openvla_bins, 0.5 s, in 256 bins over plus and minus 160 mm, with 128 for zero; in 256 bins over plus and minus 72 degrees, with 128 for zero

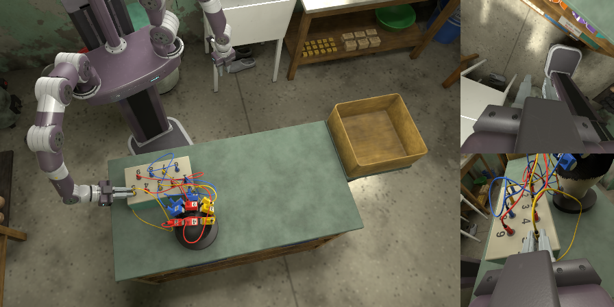R -422 164 1358, 85 4 53, 21 89 -40, 11. L -31 -377 1478, -1 41 91, -85 47 -22, 26. Base. Camera 1446, 1 -41 -91

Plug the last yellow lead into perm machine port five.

128 128 129 128 129 128 1 128 128 128 128 128 128 71 128 128 128
